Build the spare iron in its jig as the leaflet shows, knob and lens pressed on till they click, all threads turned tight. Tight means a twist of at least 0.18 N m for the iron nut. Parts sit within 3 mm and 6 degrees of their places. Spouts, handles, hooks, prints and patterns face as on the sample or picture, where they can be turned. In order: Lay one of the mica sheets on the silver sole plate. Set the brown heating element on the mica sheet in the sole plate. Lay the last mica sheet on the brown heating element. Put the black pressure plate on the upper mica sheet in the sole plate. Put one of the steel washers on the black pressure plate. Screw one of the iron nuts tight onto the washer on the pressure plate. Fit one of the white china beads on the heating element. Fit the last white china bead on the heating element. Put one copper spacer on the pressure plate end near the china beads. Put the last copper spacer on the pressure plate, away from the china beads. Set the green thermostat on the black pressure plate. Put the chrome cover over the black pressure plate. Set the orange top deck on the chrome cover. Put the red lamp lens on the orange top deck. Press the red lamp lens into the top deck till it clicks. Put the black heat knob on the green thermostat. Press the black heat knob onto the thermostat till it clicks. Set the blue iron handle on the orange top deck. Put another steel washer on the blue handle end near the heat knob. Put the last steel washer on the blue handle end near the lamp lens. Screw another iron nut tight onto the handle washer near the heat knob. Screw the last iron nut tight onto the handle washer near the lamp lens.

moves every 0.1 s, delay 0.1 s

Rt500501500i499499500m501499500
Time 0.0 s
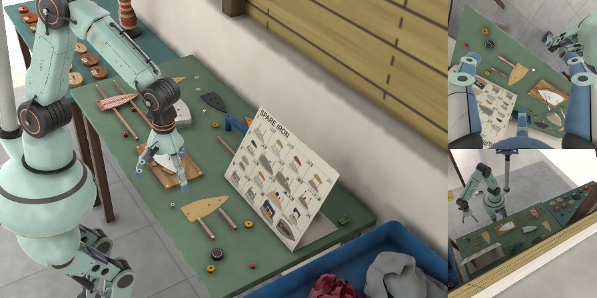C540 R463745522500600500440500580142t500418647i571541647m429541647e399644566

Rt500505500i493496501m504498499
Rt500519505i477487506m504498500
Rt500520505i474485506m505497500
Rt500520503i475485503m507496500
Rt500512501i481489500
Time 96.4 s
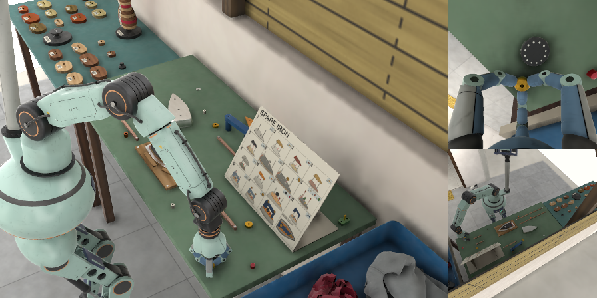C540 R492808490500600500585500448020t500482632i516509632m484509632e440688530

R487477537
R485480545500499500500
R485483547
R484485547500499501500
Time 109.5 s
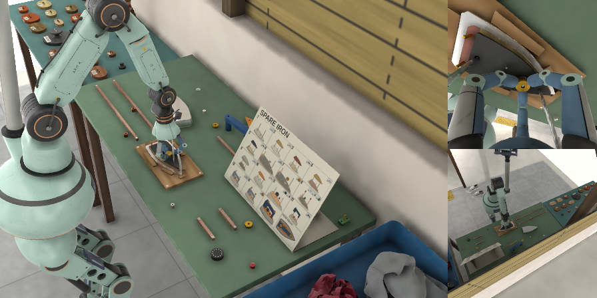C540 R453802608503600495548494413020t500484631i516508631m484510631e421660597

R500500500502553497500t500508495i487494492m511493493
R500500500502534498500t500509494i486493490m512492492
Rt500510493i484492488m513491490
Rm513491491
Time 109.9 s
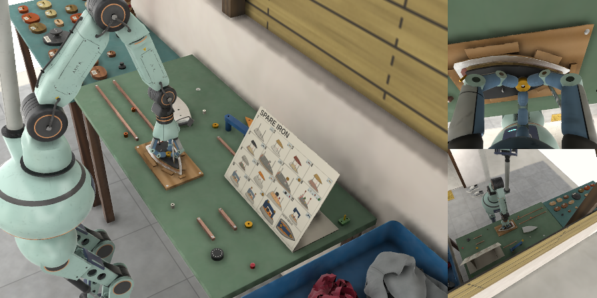C540 R453802608502600495488495401020t500484631i516508631m484510630e421660597

hold
Rt500508495i488494492m510493494
Rt500503498i496498497m504498498
R499500500500495500500t500499500i501500500m499500500
R499500500499474501500t500498500i501501500m499501500
R500500500498453502500
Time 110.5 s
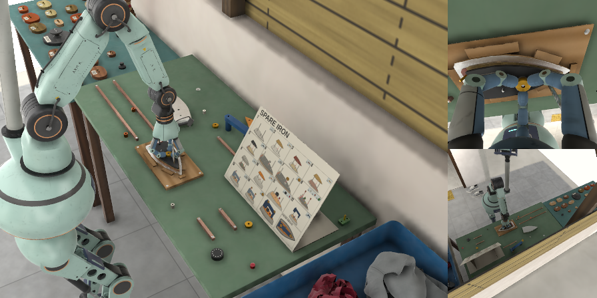C540 R453802608503600495491495400020t500483631i517508632m484510630e421660596

R500500500498444503500
R500500500498444503500
R500500500499442503500
R500500501499446503500
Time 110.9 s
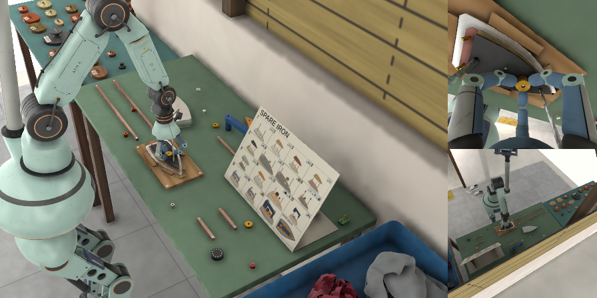C540 R452802608503600494571494430023t500482631i518510632m483511631e421660597

R500500500499466502500
hold
R500500500500498500500
hold
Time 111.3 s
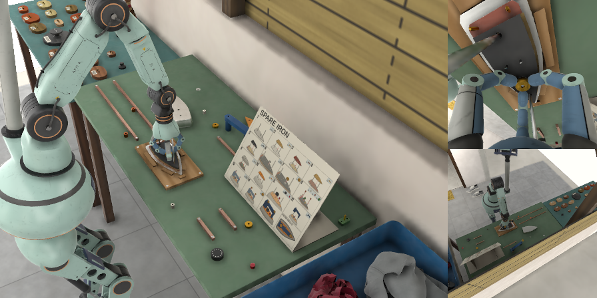C540 R452802608503600495593495464024t500481631i517509632m482511631e421660596

Rt500502501i497499501m497500502
R501501500500501500500t500503499i496498498m503497499
R501501500500506500500t500505498i493496496m506496497
R500501499501526499500t500505497
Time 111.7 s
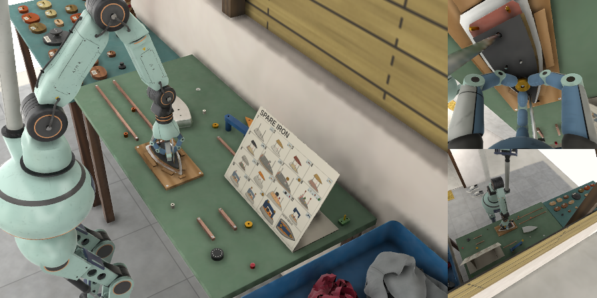C540 R453802608503600495593495464022t500482632i516509632m481511631e421660597

R500500500502547498500t500506497i493497496m507496496
R500500500502556497500t500507496i491496494m508495495
R500500500501557497500t500508495i489495493m509494494
R500500499501557497500t500509494i487494491m511493493
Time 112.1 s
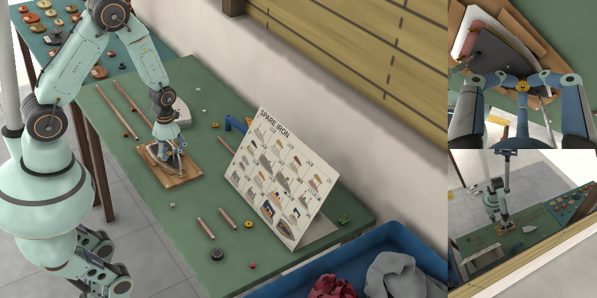C540 R453803608503600495557494418020t500484631i516508631m483510631e421660596

R500500500502554497500t500507495i489494492m509493494
R499500500502534498500t500509494i487493491m511492493
Rt500510493i486492489m512491491
Ri485492489m513491491
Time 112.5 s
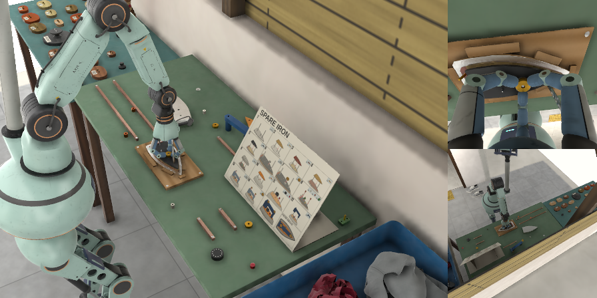C540 R453803608503600495489495401020t500484631i516508631m484510630e421660596

hold
Rt500508495i488494492m510493494
R499500500500499500500t500503498i496498497m504497498
R499500500499494500500t500499500i501500500m499500500
R499500500499474501500t500498500i502501500m498501500
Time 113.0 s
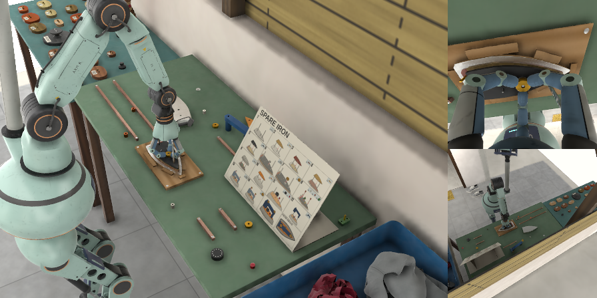C540 R453803608503600495489495401020t500484631i516508631m484510630e421660596

R500500500499453502500i501501500
R500500500498445503500
R500500500498442503500
R500500500498442503500m502499500
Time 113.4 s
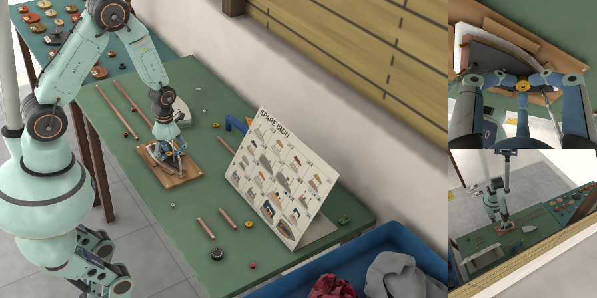C540 R452803608503600494555494416024t500482632i518510632m482511631e421660597

R500500500499446503500m503499500
R500500500499466502500
hold
hold
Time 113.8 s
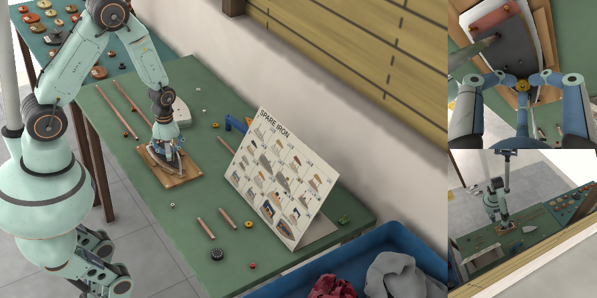C540 R452802608503600495593495464023t500482632i518509632m483510631e421660596

Rt500502501i497499501m499500502
R501501500500506500500t500503498i494497497m505497498
R501501500501526499500t500508495i488494492m511493493
R500501500502546498500t500510493i486493489m515491489
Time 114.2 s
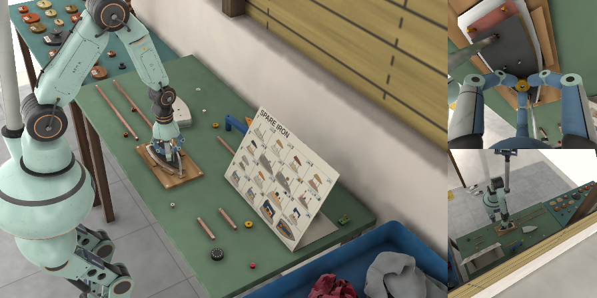C540 R453803608503600494590495456021t500483632i516508632m483510632e421660597

R500500500502555497500t500508495i489495492m512493492
R500500500502558497500t500509494i487493491m514492491
R500500500502558497500t500508495i488494492m512493492
R500500500502554497500t500507496i490495493m511493493
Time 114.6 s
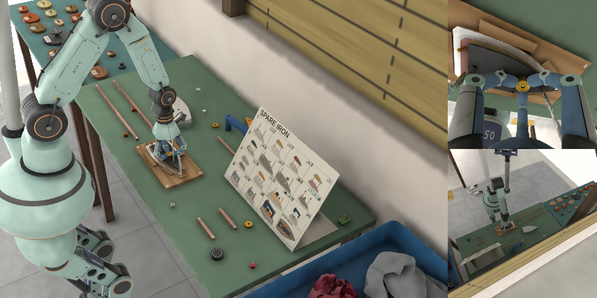C540 R453803608503600494529494404020t500483631i516508631m484510631e421660597

R500500500501534498500t500508495i488494492m511493492
Rt500509494i486494490m513492491
Ri488494491m512492492
R499500500500500500500t500507496i490496493m510493494
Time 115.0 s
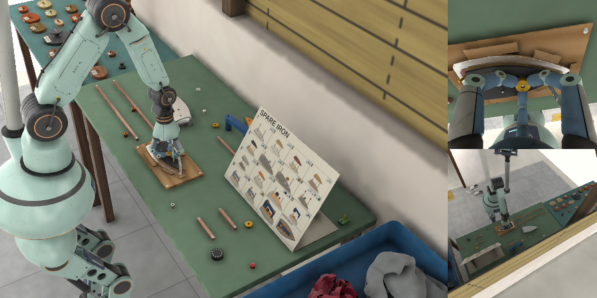C540 R453803608503600494488495401020t500483631i516508631m484510631e421660597

hold
Rt500505497i492497495m507495496
R500500500500499500500t500502499i497499499m503498499
R500500500500494500500t500499500i501500500m499500500
R500500500499474501500t500498500i501501500m498501500
R500500500499454502500m499501500
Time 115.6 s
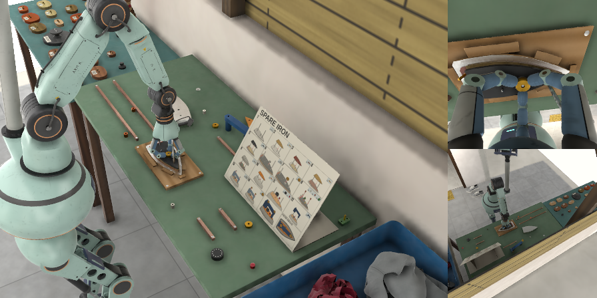C540 R453803608503600495497495400022t500482632i517509632m483510631e421660596

R500500501499445503500
R500500500498443503500
R500500500498442503500
R500500500498445503500
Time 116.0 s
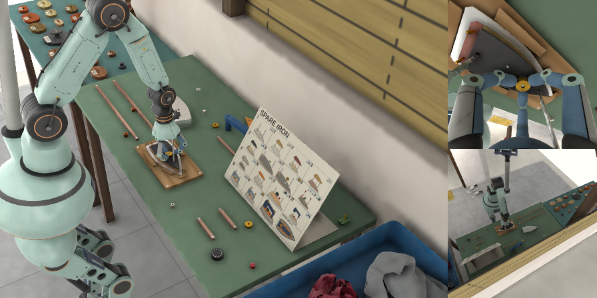C540 R453802608503600494571494430024t500481631i518509632m482511631e421660597

R500500500499466502500
R500500500500488501500
Rm501500499
hold
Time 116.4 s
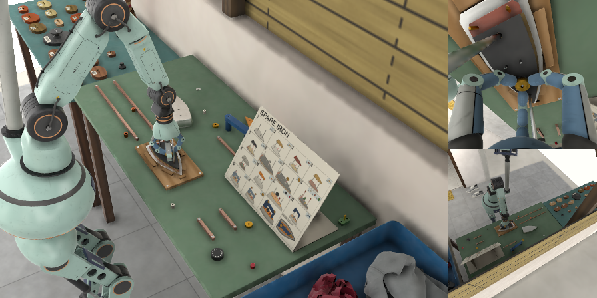C540 R453802608503600495593495465024t500481631i517509632m482511631e421660596

Rt500502501i497499501m498500501
R500501500500501500500t500503499i496498498m503498499
R500501500500506500500t500505498i493496496m507496497
R500500500501525499500
R500500500501546498500t500505497i492496495m507495496
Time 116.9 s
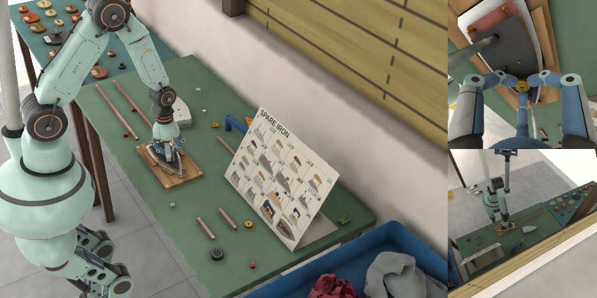C540 R453803608503600495590495457020t500483631i516508631m483510631e421660597

R500500500502556497500t500506496i490496494m508494495
R500500500502557497500t500508495i488495492m509493494
R500500500502558497500t500509495i487494491m511492493
R500500500502554497500t500508495i488494492m510493493
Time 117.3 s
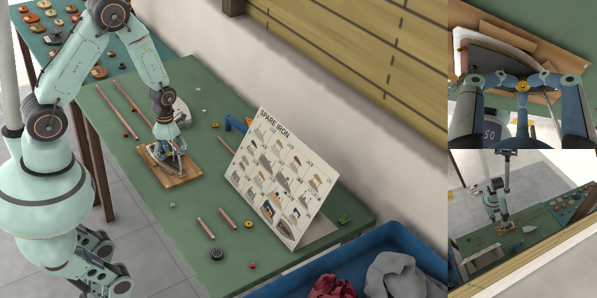C540 R453803608503600494529494404020t500483631i516508631m484510631e421660596

R499500500501534498500i487493491m512492492
Rt500510494i486492489m513492491
R499500500500502500500t500510493i485492488m514491490
hold
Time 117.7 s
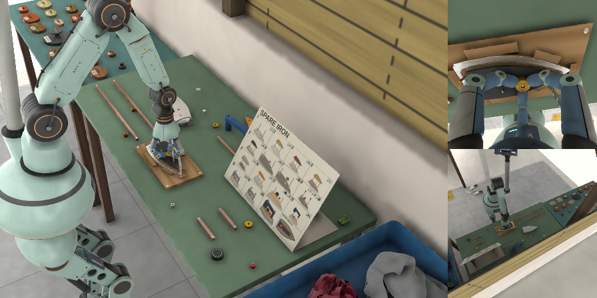C540 R453803608503600494488495401020t500483631i516508631m484510630e421660597

Rt500508495i488494492m510493493
R500500500500498500500t500503499i496498498m504497498
R499500500500494500500t500499500i501500500m499500500
R499500501499474501500t500498500i502501500m499501500
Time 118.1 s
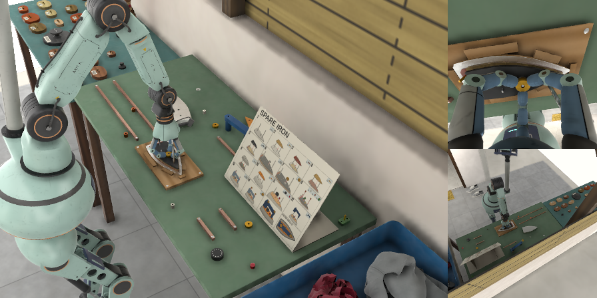C540 R453803608502600495489495401020t500483631i516508632m484510631e421660596

R500500501499453502500
R500500500499444503500
R500500500498443503500
R500500500498442503500
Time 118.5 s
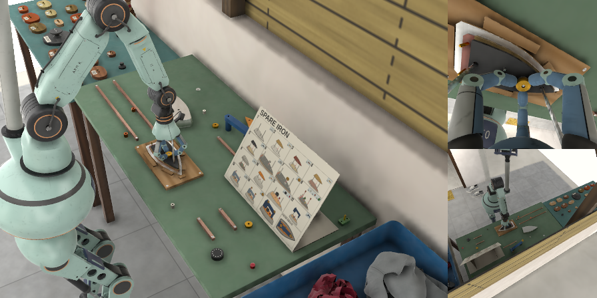C540 R452803608503600495555494417024t500481631i518509632m483511631e421660596

R501501500499446503500
R501501500499466502500
R500500500
R500500500500498500500
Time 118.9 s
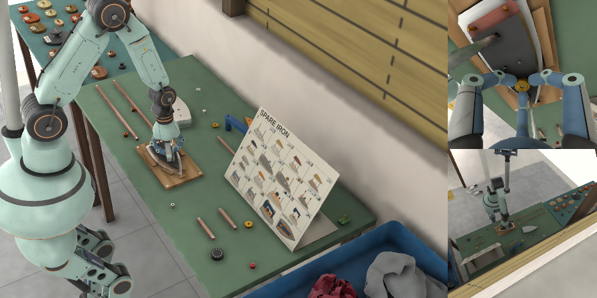C540 R453803608503600494593495464024t500481631i518509632m482511631e421660597

R500500500
hold
Rt500502501i496499501m498501502
R500500500500501500500t500503499i495499498m503498499
R500500500500506500500t500506498i492497496m507495497
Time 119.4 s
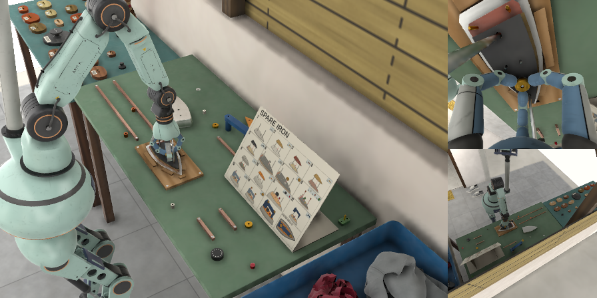C540 R453803608503600495593495465023t500482632i517509632m482511632e421660597

R500500499501526499500t500505497
R500500499502546498500t500506497i493496495m507495496
R500500500502556497500t500507496i491495494m508495495
R500500500501558497500t500508495i489494493m509494494
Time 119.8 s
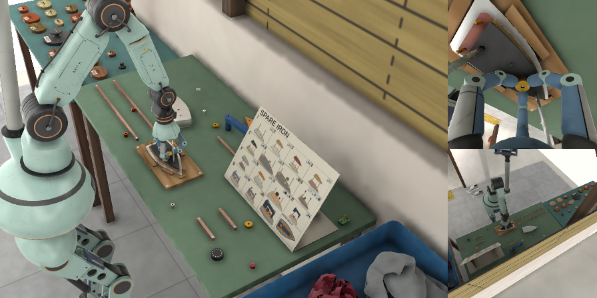C540 R453803608503600495566495425020t500483632i516508631m484510631e421660596

R500500500501558497500t500507495i490495493
R500500500502554497500t500508495i488494492m510493493
R500500499502534498500t500509494i487493490m512492492
Rt500511493i485492489m513491491
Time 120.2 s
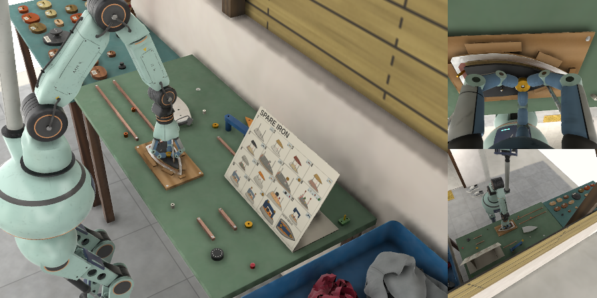C540 R453803608502600494493495400020t500483632i516508631m484510631e421660597

R500500500500502500500t500509494i487493491m511493493
Rt500508494i489494492m509494494
Rt500507495i491495493m508495495
Rt500505497i493496496m506496497
R500500500500499499500t500502499i497499499m502499499
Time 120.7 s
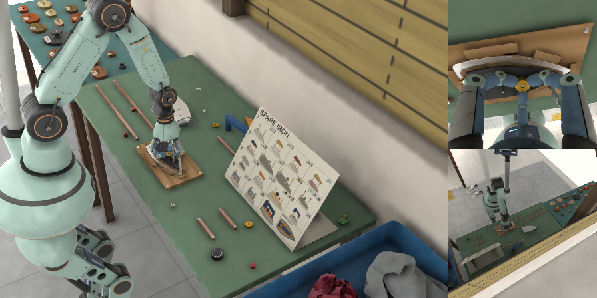C540 R453803608502600495488495401020t500483632i516508631m484510631e421660596

R500500500500494500500t500499500i501500500m499500500
R500500500499474501500t500498500i502501500m498501500
R500500500499453502500
R500500500499445503500
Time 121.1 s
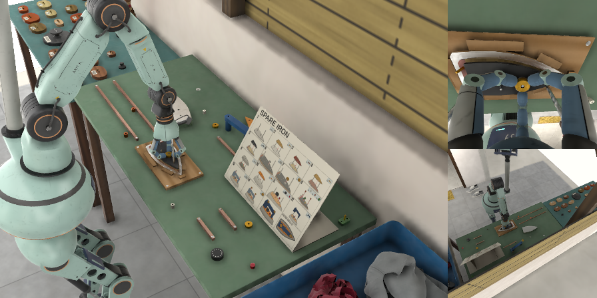C540 R453803608503600494515494401023t500482632i517509632m482511631e421660597

R500500499498443503500
R500500500498442503500m502499500
R500501500498446504500
R500500500499466502500
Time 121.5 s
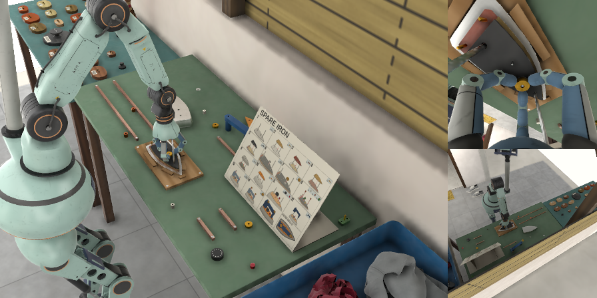C540 R453803608503600494584494447024t500481632i518509632m482511631e421660597

R500500500500488501500
hold
Rm502500499
Rt500502501i496499501m499500501
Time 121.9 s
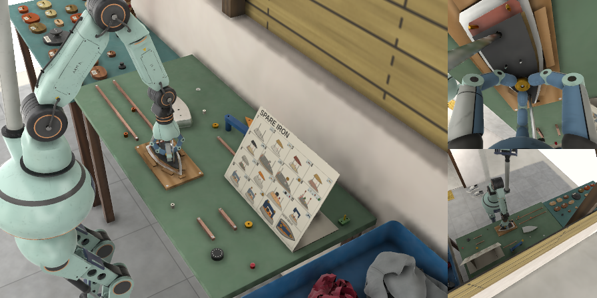C540 R453803607502600494593496465024t500481632i518509632m483510631e421660596

R500500500500501500500t500503499i495499498m504498499
R500500500500506499500t500505497i492497495m507496496
R500501500501526498500t500506496i492496494m509495495
R500500500502546498500t500507496i490495494m510494494
R500500500502555498500t500508496i489494493m511493493
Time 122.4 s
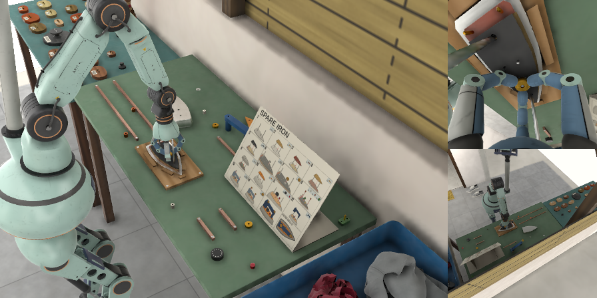C540 R453803608503600495581494441020t500483631i516508631m484510631e421660596

R500500500502558497500t500509494i487494491m512492492
R500500500502559497500t500510493i486493489m514491490
R500500500502554497500t500509494i487493490m513492491
R500500500501533498500i486493490
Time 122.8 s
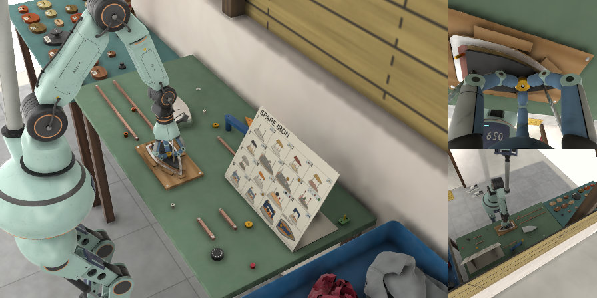C540 R453803608502600494518494402020t500483632i516508632m484510631e421660596

R500500500501512499500t500510493i485493489m514492490
Rt500508494i487494491m512493492
Rt500506496i490496494m509494495
Rt500505497i493497495m507496496
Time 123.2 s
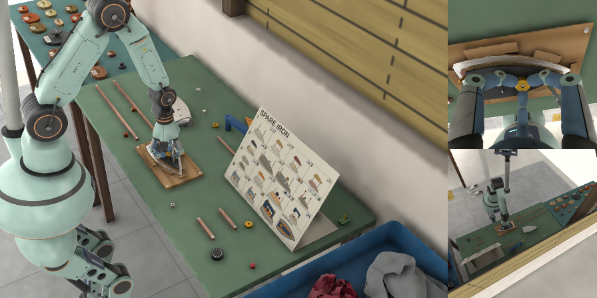C540 R453803608502600495488495401020t500483632i516508632m484510631e421660596

R500500500500499500500t500502499i497499499m502498499
R500500500500494500500t500499500i501500500m499500500
R500500500499474501500t500498500i501501500m498501500
R500500500498454502500m499501500
R500500500498445503500
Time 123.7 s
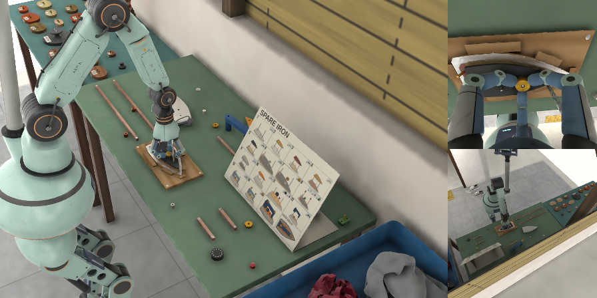C540 R453803608503600495505495400023t500482632i517509632m483510631e421660596

R500500500499443503500
R500500500499443503500m501500500
R500501500498446503500m502499500
R500501500499467502500
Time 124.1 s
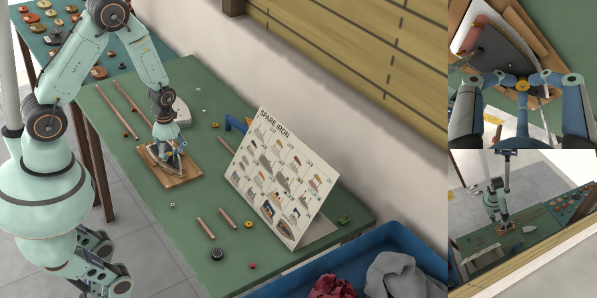C540 R453803608503600495579494439024t500481632i518509632m483511631e421660596

R500500500500488501500
hold
R500500500500500500500
Rt500503501i497499501m499501501
R500500501500501500500t500503499i495498498m504498499
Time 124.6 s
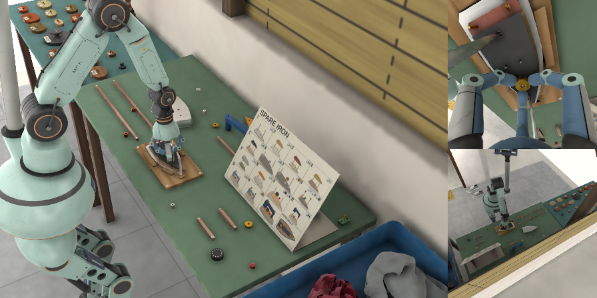C540 R453803607503600495593495465023t500481632i518509632m483510631e421660596

R500501501500506500500t500505497i492496495m507496496
R501501500501525499500t500506496i491495494m510494494
R501500500501546498500t500506496i490495493m511494493
R500500500502555497500t500508496i489495493m511493493
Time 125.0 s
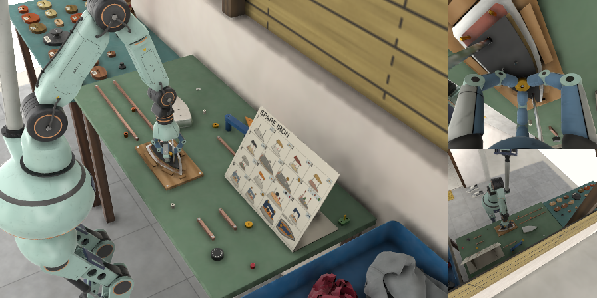C540 R453803608503600495581495441020t500483631i516508631m484509631e421660596

R500500500502558497500t500509494i487494491m513492491
R500500500502558497500t500509494i486493490m514492491
R500501500502554497500t500510493i485492489m515491489
R500500500501534498500
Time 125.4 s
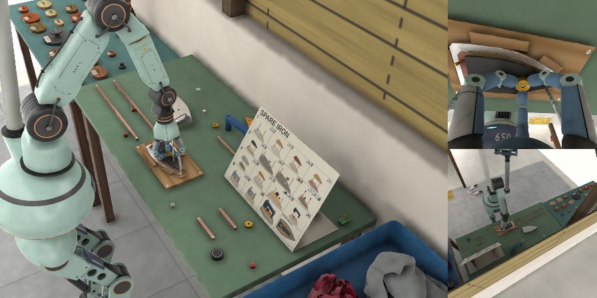C540 R453803608503600494508494400020t500483632i516508632m484509631e421660597

Ri485493489m514491490
hold
hold
Rt500505497i492496495m507495496
R500500500500495500500t500500499i499500500m501500500
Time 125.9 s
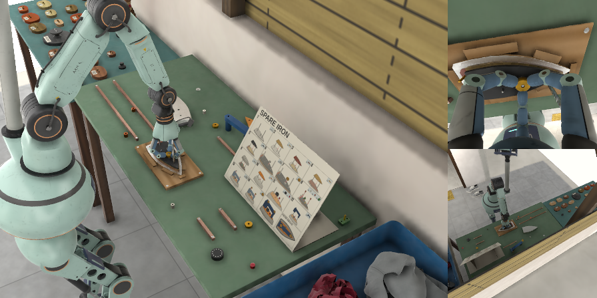C540 R453803608502600494488495401020t500483632i516508632m484509631e421660597

R500500500500474501500t500498500i502501500m498501500
R500500500499453502500t500498500
R500500500498444503500
R500500500498443503500
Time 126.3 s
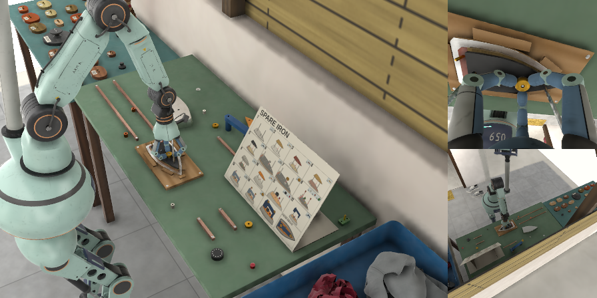C540 R453803608503600495536494407024t500481632i518509632m482510631e421660596

R500500500499443503500m501500500
R500501500499446503500
R500501500499467502500m502499500
R500500500
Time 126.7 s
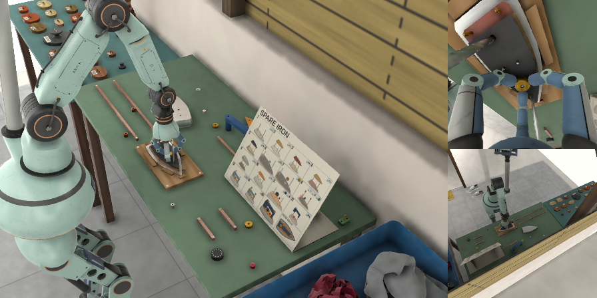C540 R453803608503600495592495461024t500481632i518509632m483510631e421660596

R500500500500498500500
hold
hold
R500500500500501500500t500503501i496499501m499501501
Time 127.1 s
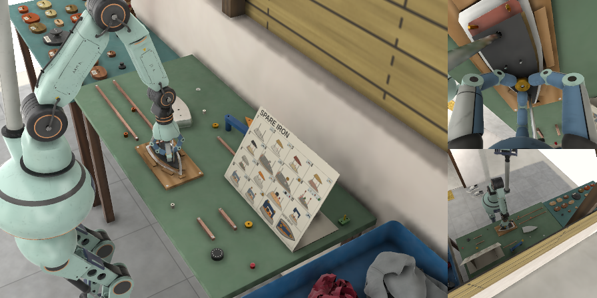C540 R453803607503600495594495465024t500481632i518509632m483510631e421660596

R500500500500506500500t500503499i495499498m504498499
R500500500501526499500t500505497i492497495m507496496
R500500500502547498500t500506496i491496494m509494494
R500500500502556497500t500506496i490495494m510494494
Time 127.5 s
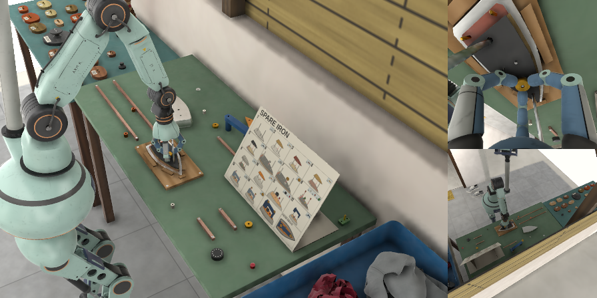C540 R453803608503600495574495433020t500483631i516509631m484509631e421660596

R500500500501557497500t500507496i489494493m511493493
R500500500502558497500t500509494i487494491m513492491
R500500500503554497500i486493490m513492490
R500500500502534498500t500511493i485493488m515491489
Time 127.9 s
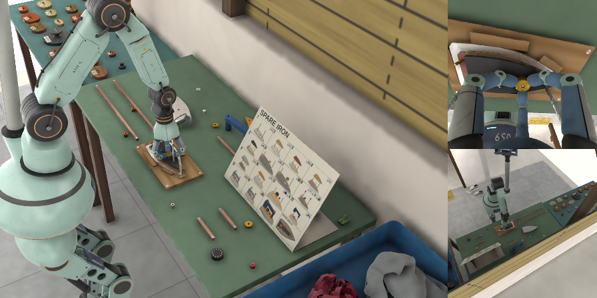C540 R453803608503600495508494400020t500483631i516508632m484509631e421660597

Ri485493489m514491490
R500500500500502500500t500510493
hold
Rt500508495i488495492m511493493
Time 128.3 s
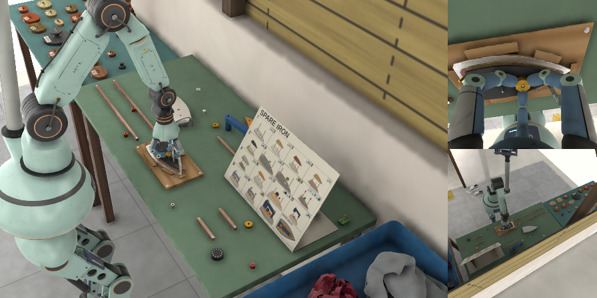C540 R453803608502600495488495401020t500483632i516508631m485509631e421660596

R500500500500499500500t500503499i496498498m504498498
R500500500500494500500t500499500i501500500m499500500
R500500500499474501500t500498500i502501500m498501500
R500500500498454502500m499501500
